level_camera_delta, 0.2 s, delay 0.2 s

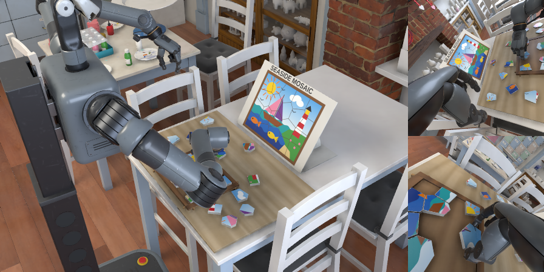R -47 1130 1362, 1 100 2, -28 -2 96, 30, tips 17 14 124, 26 77 125, 6 44 66, -13 41 59. L -184 885 1684, 0 100 0, -96 0 29, 26, tips 17 -17 124, 26 -75 125, 6 -43 75, -13 -40 66. Base. Camera 1903, -3 59 80, 100 6 0

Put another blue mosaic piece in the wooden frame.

R500507500500500500485t501506500i499494499m500500500r500500500 L500500500500500500501t500500500i500501500m500500500r500500500 B500500500
